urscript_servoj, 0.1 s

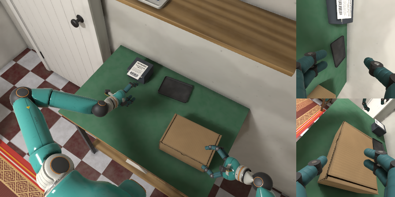R joints 51 72 -33 103 126 -61 -9, 466 -163 997, 5 84 -54, 80 29 53, 68, tips 0 -43 145, 12 42 147, -12 42 147. L joints 71 92 -72 131 -164 50 92, 544 301 996, 88 -5 -47, 47 -2 88, 68, tips 0 43 145, 12 -42 147, -12 -42 146. Torso joints 464. Base. Camera 68 -138 2007, 41 30 -86, 59 -80 0
servoj([0.8877, 1.2505, -0.5701, 1.7969, 2.1954, -1.0622, -0.1506]) # right
rq_move(118) # right
set_thumb([0.000, -0.043, 0.145]) # right
set_index([0.012, 0.042, 0.147]) # right
set_middle([-0.012, 0.042, 0.147]) # right
servoj([1.2410, 1.6008, -1.2604, 2.2900, -2.8594, 0.8812, 1.6038]) # left
rq_move(117) # left
set_thumb([0.000, 0.043, 0.145]) # left
set_index([0.012, -0.042, 0.147]) # left
set_middle([-0.012, -0.042, 0.146]) # left
set_torso([0.464])
set_base([0.000, 0.000, 0.0000])

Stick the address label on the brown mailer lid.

servoj([0.9743, 1.2363, -0.5963, 1.7533, 2.1629, -1.1585, -0.1828]) # right
rq_move(117) # right
set_thumb([0.000, -0.044, 0.145]) # right
set_index([0.012, 0.043, 0.147]) # right
servoj([0.9399, 1.5701, -0.9229, 2.2425, -2.8541, 0.8739, 1.5046]) # left
set_torso([0.462])
set_base([0.000, 0.000, 0.0001])
